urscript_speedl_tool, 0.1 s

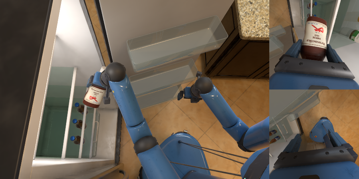R 286 1074 305, -4 100 4, 100 4 -3, 94. L -165 905 309, -43 90 6, -89 -43 16, 82. Camera 2085, 0 95 31, 100 0 0

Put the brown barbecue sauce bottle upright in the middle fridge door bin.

speedl(in_tool([0.000, 0.000, 0.000, 0.00, 0.00, 0.00]), a=5) # right
rq_move(0) # right
speedl(in_tool([-0.027, -0.175, -0.044, 0.18, -0.62, -0.40]), a=5) # left
rq_move(56) # left
